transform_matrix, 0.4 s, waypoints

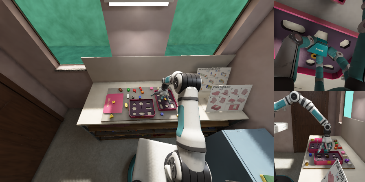R 679 55 94, -1 0 -100, 95 -33 0, 34, tips 0 -23 146, 104 -34 136, 15 21 146, -15 21 147, -108 -35 134. Base. Camera 20 203 921, 64 13 -76, 20 -98 0
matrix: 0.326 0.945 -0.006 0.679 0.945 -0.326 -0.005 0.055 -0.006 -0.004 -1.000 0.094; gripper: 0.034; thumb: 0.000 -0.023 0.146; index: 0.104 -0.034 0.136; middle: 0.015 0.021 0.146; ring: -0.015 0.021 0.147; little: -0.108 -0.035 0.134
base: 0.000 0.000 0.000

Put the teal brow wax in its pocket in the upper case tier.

matrix: 0.259 0.966 0.001 0.684 0.966 -0.259 -0.005 0.059 -0.004 0.002 -1.000 0.094; gripper: 0.019; thumb: 0.000 -0.020 0.145; index: 0.104 -0.033 0.136; middle: 0.014 0.020 0.146; ring: -0.014 0.020 0.146
